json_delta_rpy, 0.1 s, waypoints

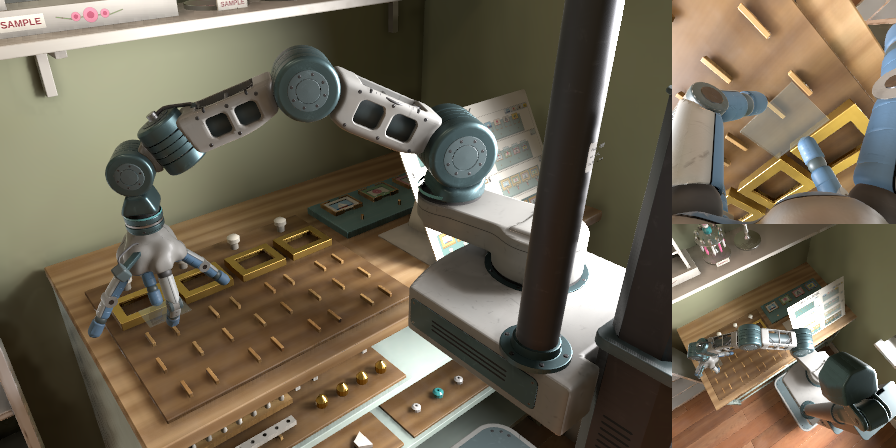R 455 477 58, 0 0 -100, 100 1 0, 52, tips 0 -35 157, 115 0 146, 0 35 158, -115 0 145. Base. Camera -375 694 645, 72 -51 -48, -59 -80 -4

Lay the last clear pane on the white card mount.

{"arm": {"position": {"x": 28.6, "y": -86.7, "z": 14.6}, "rotation": {"roll": -0.1, "pitch": 0.5, "yaw": -0.8}, "grip": 0.23, "thumb": {"thumb_x": 0.0, "thumb_y": 2.9, "thumb_z": -0.7}, "index": {"index_x": 1.6, "index_y": 0.0, "index_z": -0.9}, "middle": {"middle_x": 0.0, "middle_y": -5.0, "middle_z": -1.2}, "ring": {"ring_x": 3.7, "ring_y": 0.0, "ring_z": 2.4}}}
